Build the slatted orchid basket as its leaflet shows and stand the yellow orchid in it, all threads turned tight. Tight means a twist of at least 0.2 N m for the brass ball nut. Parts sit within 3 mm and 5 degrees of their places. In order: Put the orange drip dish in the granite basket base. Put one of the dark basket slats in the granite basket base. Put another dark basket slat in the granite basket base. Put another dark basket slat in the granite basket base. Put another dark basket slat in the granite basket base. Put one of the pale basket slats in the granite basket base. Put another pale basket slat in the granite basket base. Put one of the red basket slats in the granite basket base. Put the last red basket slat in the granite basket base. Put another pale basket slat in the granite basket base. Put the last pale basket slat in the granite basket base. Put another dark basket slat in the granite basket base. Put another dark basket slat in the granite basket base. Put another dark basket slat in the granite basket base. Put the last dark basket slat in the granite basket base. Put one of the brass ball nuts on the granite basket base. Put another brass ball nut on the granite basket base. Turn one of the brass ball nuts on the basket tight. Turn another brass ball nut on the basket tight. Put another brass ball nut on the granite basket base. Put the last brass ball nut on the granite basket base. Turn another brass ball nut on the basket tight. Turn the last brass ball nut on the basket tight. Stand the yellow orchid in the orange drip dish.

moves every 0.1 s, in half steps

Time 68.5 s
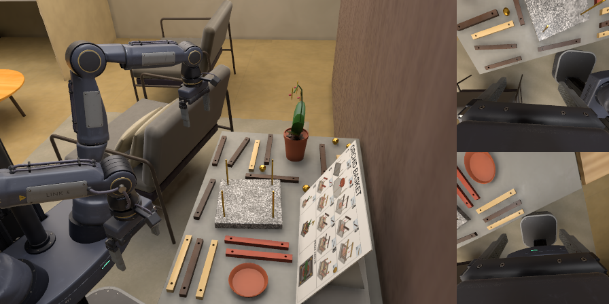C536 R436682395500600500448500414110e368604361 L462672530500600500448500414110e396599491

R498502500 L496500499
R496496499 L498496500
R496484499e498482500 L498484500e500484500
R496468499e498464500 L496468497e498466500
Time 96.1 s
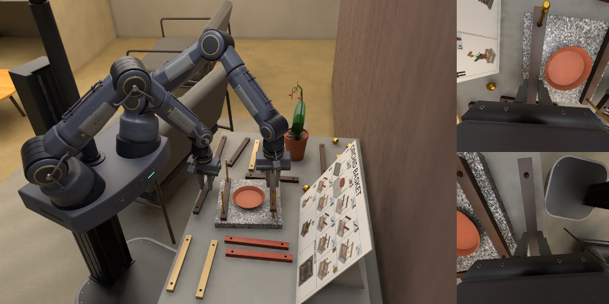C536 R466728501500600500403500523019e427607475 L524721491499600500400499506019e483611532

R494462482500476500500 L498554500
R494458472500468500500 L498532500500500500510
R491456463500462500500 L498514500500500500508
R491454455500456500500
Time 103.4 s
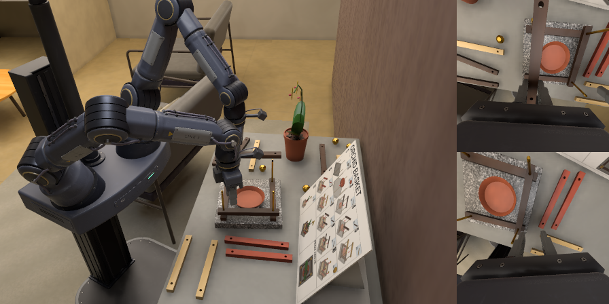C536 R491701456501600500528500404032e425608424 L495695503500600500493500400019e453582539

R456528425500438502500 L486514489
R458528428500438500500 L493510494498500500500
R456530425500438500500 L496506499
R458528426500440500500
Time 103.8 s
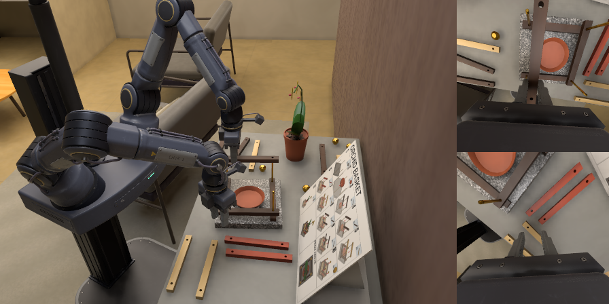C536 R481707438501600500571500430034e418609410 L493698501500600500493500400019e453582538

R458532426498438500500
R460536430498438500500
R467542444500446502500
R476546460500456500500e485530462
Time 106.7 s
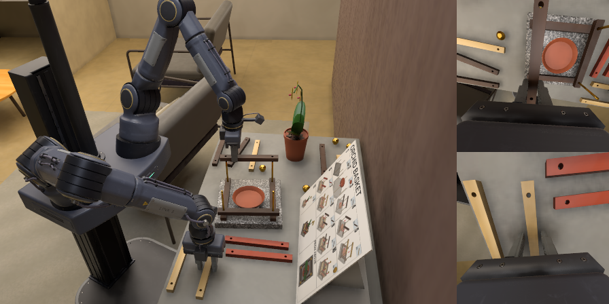C536 R471736420500600499598500482034e417625397 L493701506500600501493501400019e454583539

L498508502
R498502500 L498504500
hold
hold
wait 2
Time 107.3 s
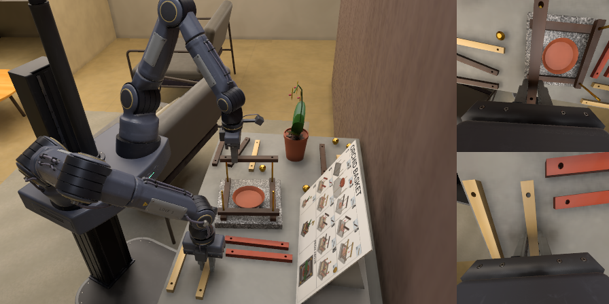C536 R471736420500600500598500482019e417626397 L493701506500600501493501400019e455583538

R498496500 L498534502
R498488500 L498566502
R500476502 L498580500
R500464502 L498580500
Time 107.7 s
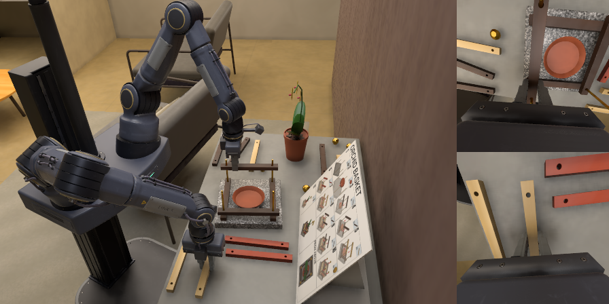C536 R471733420500600499598500482019e416624397 L493712506500600501493501400019e462588532

R503458507 L498574502
R506456511 L498562502500500500510
R515456524 L498540502500500500508
R524458532e507490514 L498514502
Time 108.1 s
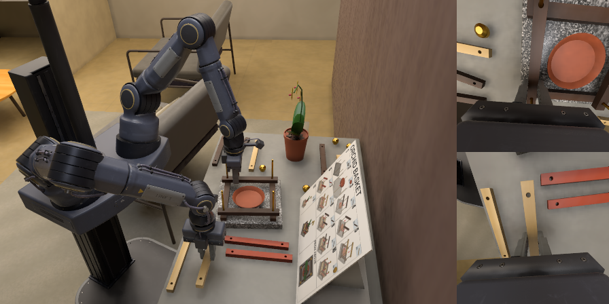C536 R473724423500600499598500482019e415619399 L493725506500600501493501400020e469595526

R535462546500498500500
R542466554500496500500 L498500500
R546470561500496500500 L500490500
R546472561500496500500 L500474500
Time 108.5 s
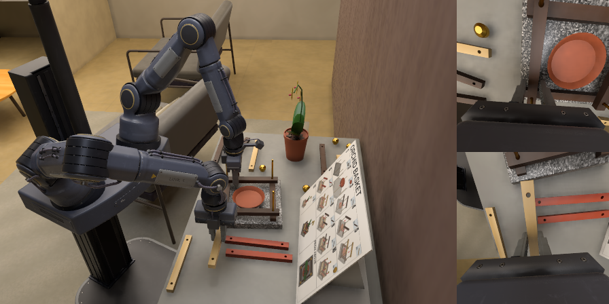C536 R482716433500600500599500484019e420618405 L493725506500600501493501400027e469595526

R548472565500496498500 L498446502
R548474565500496498500 L498424500
R541472566500496500500 L498420500
R535468567500496500500 L498428502500502500500
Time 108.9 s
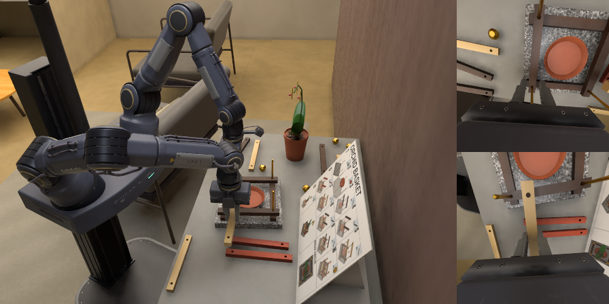C536 R492710447500600500599500487019e428619415 L493710506500600501493501400027e460587533

R522466568500496498500 L501444506500512500500
R508464567500496498500 L503460515500526500507
R497464573e511488535 L511472533500542500500
R489468573500496500500 L517486553500550500500
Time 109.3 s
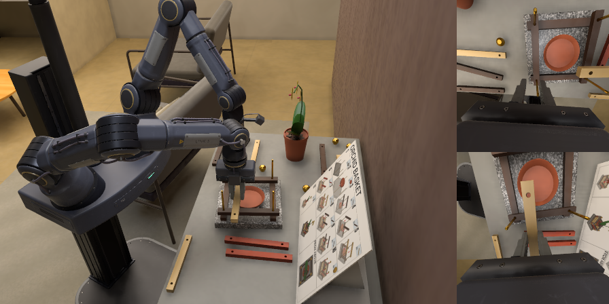C536 R495703460500600500599500489019e431617424 L494701509501600500480501402027e455583542

R482472576 L521504566500556500500
R480476575500496500500 L524518570500560500500
R479482571 L524524570500562500500
R481488561502496500500 L524524570500562500500
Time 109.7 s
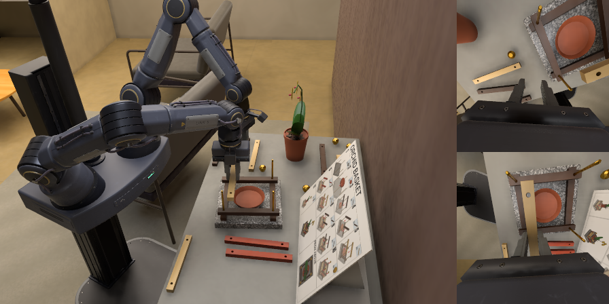C536 R491697478500600499600500492019e433614432 L500703525500600500437500422034e457584550

R483498550 L524526572500564500500
R486506536 L524526570500564500500
R492510521 L522524568500562500500
R494512509 L522526570500562498500
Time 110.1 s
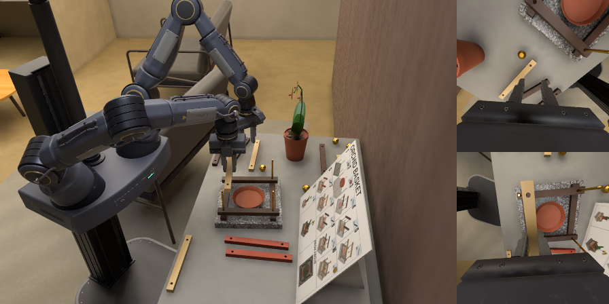C536 R489697486500600500600500493019e434614436 L505707538500600499411499454034e461589559

L520528568500562498500
L521532564500562500500
L516538550500556500500
L511542535500546498500
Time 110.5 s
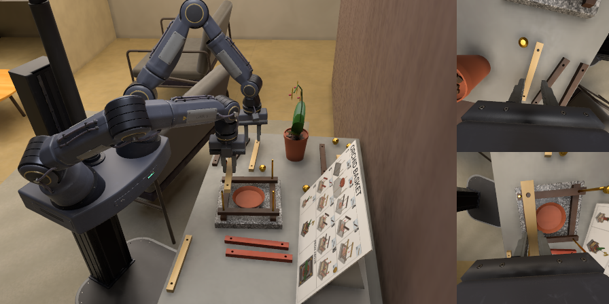C536 R489698487500600500600500493019e434614436 L510715554499600499400499503034e465595566

L506536520502530498500
L500528508502516500500
L498514502
hold
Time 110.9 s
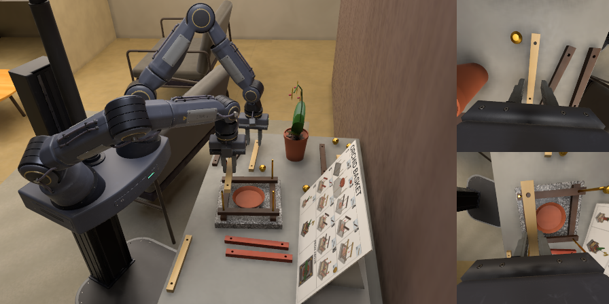C536 R489698487500600500600500493019e434614436 L511721556499600500402499518034e468599568

L498500500500500498500
hold
hold
hold
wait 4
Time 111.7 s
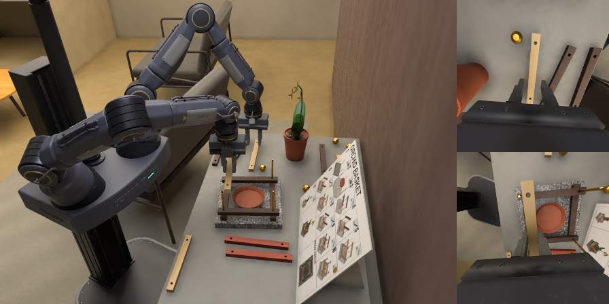C536 R489698487500600500600500493019e434614436 L511721556500600500402500518034e468598568

R485502501 L498514500
R473504501 L498530500
R474504499 L498550500
R480506500 L498564498
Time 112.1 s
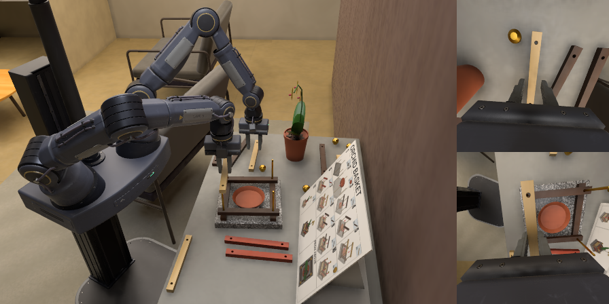C536 R485698487500600500600500493019e433613435 L511729556500600500402500518034e472602568

R488508499 L498556498
R494512499 L498536500500500500466
R496512499 L498518500
R496514499 L496508499
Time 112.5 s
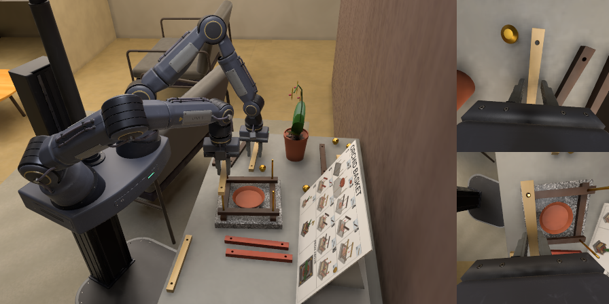C536 R484701487500600500600500493019e433613435 L512736556499600500402499518033e477608567

L498502500
hold
hold
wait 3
R498534500 L498496500
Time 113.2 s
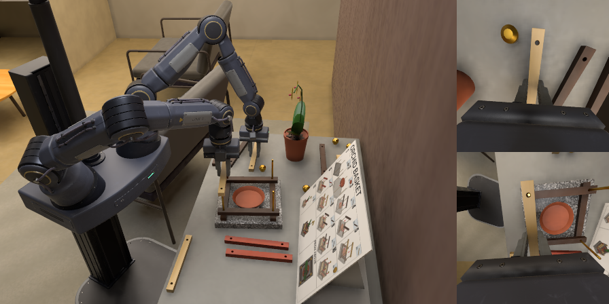C536 R484701487500600500600500493019e433613435 L512736556499600500402499518019e477608567

R498568500 L498488500
R496584499e523544505 L498476498
R498574498e520540502 L496464497
R496558497e516530503 L497452495
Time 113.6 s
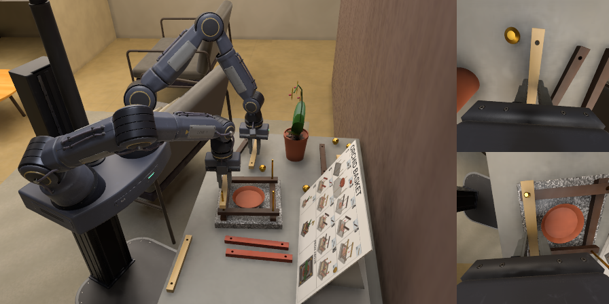C536 R484717487500600500600500493019e437621436 L512731556500600500402500518019e474605567

R498536500500500498510e509518504 L498446489500498500500
R498520500498500498508 L499440475
L500436459500498500500
R496504499500500500500 L503438447500496500500
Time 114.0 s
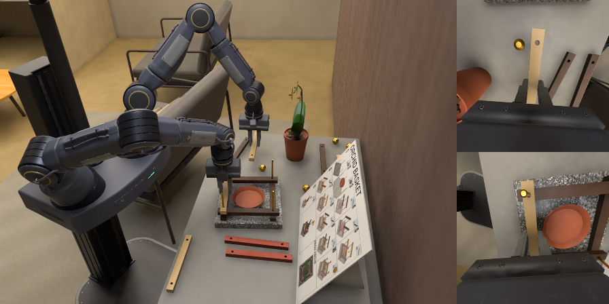C536 R484721487501600500600499493019e439624436 L512718551500600500401500517019e468597566

R496502499 L504444444
R498488500 L505448438500498500500
R498468500 L504450433500496500500
R498442500 L505452429
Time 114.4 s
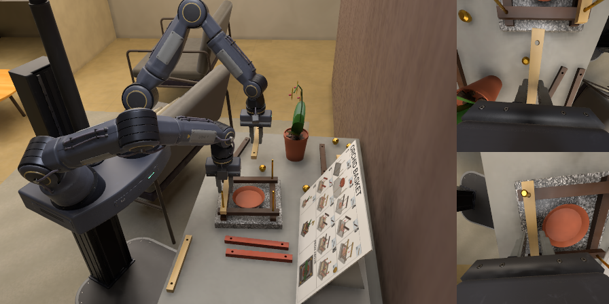C536 R484719487500600500600500493027e438622436 L513706538500600500401500514019e464592561

R498422500 L503456427498498500500
R498424498500506500500 L503462427498496500500
R502434490500516500500 L505464426
R511450470500530500500 L506470424500498500500
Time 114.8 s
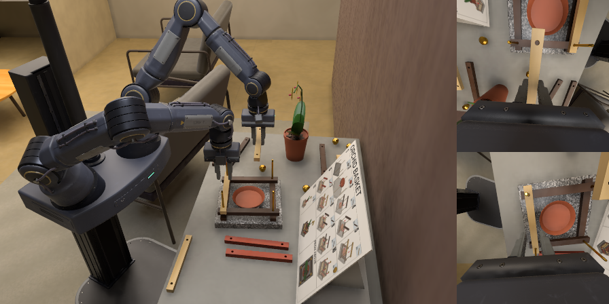C536 R484703486500600500599500488027e433614435 L515698523500600499401500512019e463590555

R521462447500544500507 L506476422500498498500
R530482425500556500500 L505482419500496498500
R535498409500564500500e493506466 L505486417500496500500
R538508406500564500500 L505494419
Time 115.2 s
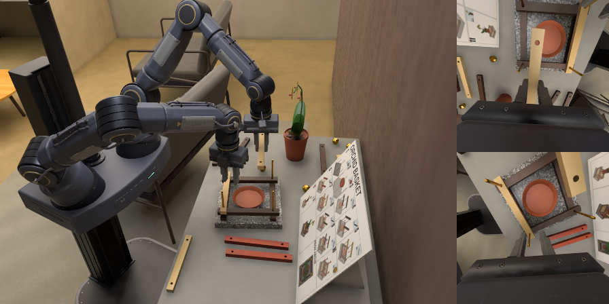C536 R491698471500600500587500451034e430612430 L516693506500600500400500509019e466591547

R541512404500564500500 L507498420500498500500
R540512406500564500500 L505504426
R539512404500566500500 L504508433498496498500
R539516404498564500500 L503516447
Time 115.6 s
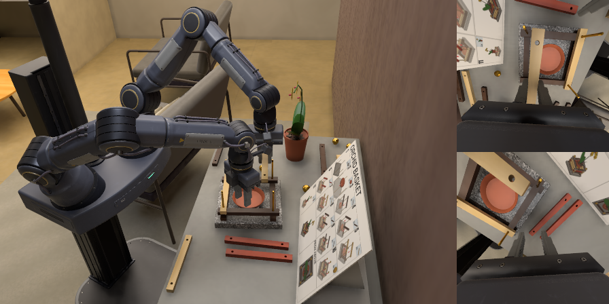C536 R500700451500600500554500416034e431616425 L518694490500600500400500507019e471595538

R538522408498564500500 L502520464
R533536421500562498500 L500518480500500500500
R527554432500560498500 L498514491
R518568455498554498500
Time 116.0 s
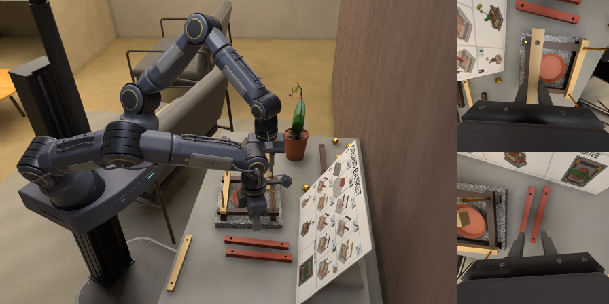C536 R508708433500600500511500401034e434624422 L519697484501600500400501507019e473597534

R509570475498548500500
R502556490500532500500 L498502502
R499538496500516498500
R498518498
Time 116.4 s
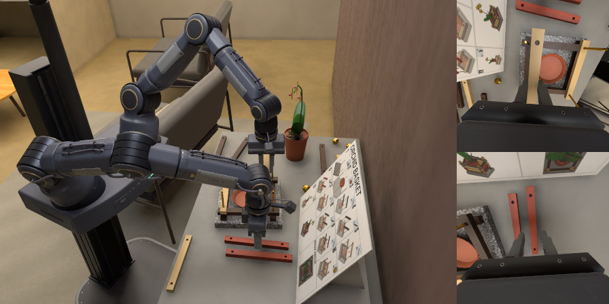C536 R509720430500600500486500401034e437631423 L519698484501600500400501507019e473598534

hold
R498500502500500500500
hold
hold
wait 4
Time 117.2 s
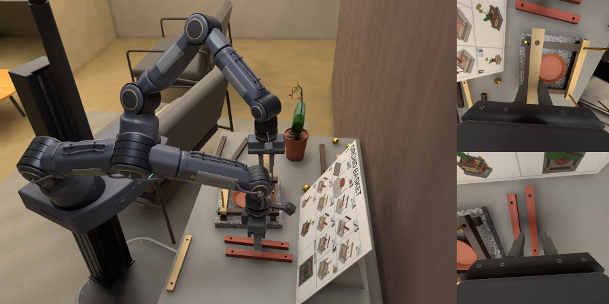C536 R509720430500600500485500401034e437631423 L519698484501600500400501507019e473598534

R498514500 L510500500
R498532500 L523502499502500500500
R496556499e511538496 L525506499
R498568500 L517508497
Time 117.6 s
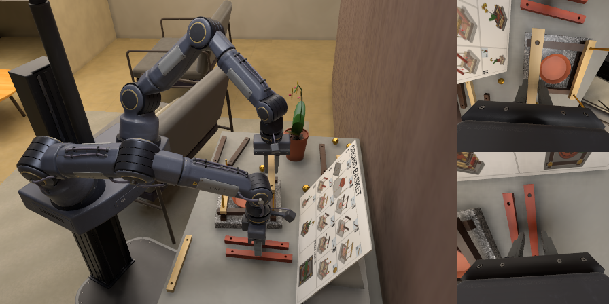C536 R509729430500600500485500401034e438636423 L523698484500600500400500507019e475600532

R498556500 L506510499
R496538499500500500466 L500512500
R496518499 L498512502
R498508500 L498512500
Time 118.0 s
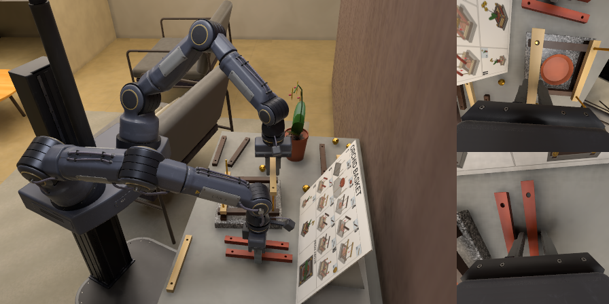C536 R509735430500600500485500401034e440641423 L524700484500600500400500507019e476601532

R498504502 L498508500
R498502502
hold
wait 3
L498534500
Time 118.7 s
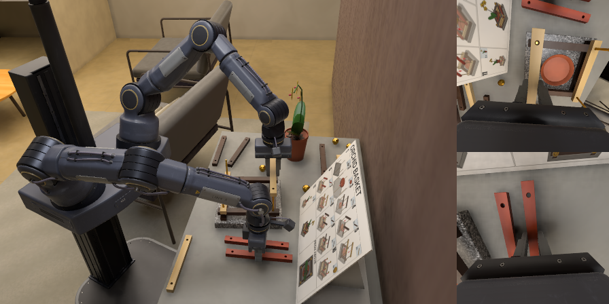C536 R509736430500600500485500401019e440641423 L524701484500600500400500507019e477602532

L498568500
L498582502
L496576501
L496558499
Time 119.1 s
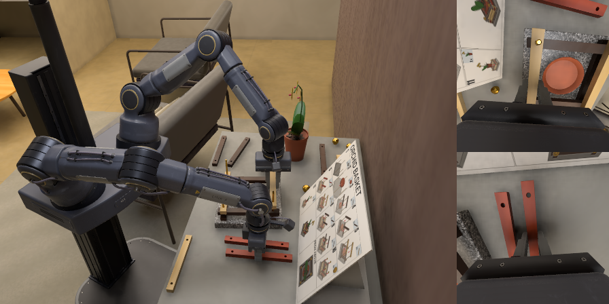C536 R509736430500600500485500401019e440641423 L524716484500600501400500507019e481609528

L498538500500500500510
L498520500500500500508
hold
hold
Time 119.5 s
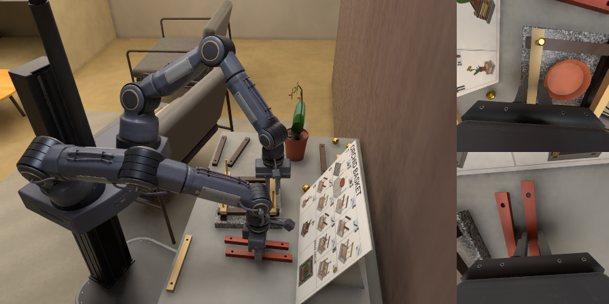C536 R509736430500600500485500401019e440641423 L524721484500600500400500507021e483612527

R498500500
R498488500 L498488502
R498472502 L498470502
R497444505 L498440500
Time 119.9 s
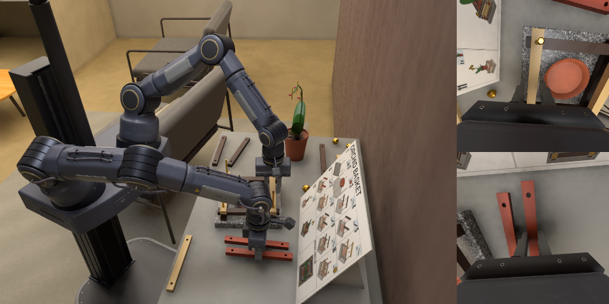C536 R509733430500600500485500401019e439640423 L524719484500600501400500507027e482610528

R495420513 L496420499
R491402533500496500500 L491412504
R488392555500494500500 L483416515
R487394573500494500500 L462422535
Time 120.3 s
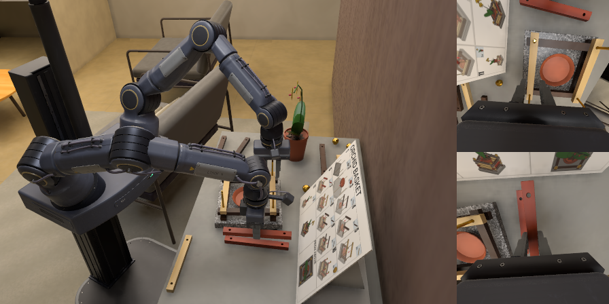C536 R508713437500600500487500401019e436626425 L522701486500600500400500507027e476601533

R484404585500496500500 L441428555
R482422596500496500500e490456537 L428430569
R482440606502496500500 L423430574500500502500
R482470603502494500500 L426438568
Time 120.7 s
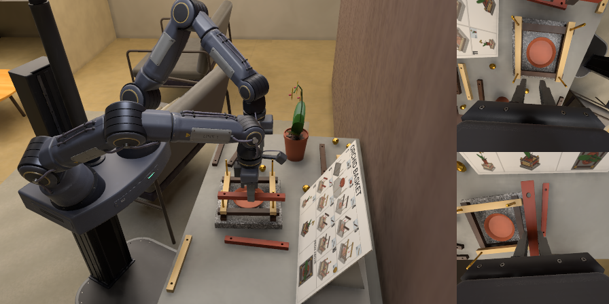C536 R505697454500600500490500400019e433615433 L511687497501600500400501507027e461587546

R483496588 L437448558
R488516557500498500500 L453462541
R494520527 L470476524
R496516509 L486490509
